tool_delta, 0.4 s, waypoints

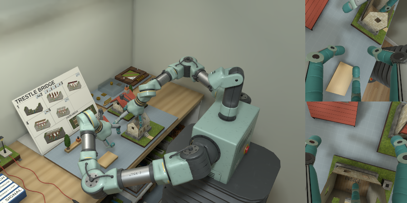R -81 1058 1330, -42 89 14, 69 22 68, 142, tips 0 -82 147, 71 41 147, -78 43 144. L -139 1025 1156, 38 78 50, 75 -57 33, 53, tips 0 35 146, 30 -17 147, -30 -17 147. Base. Camera 1134, 3 57 82, 100 -5 0

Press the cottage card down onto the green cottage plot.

R507496485502502500482t500512500i490494500m518492503 L502496496505499505501t500500500i500501501m500500500 B500500500
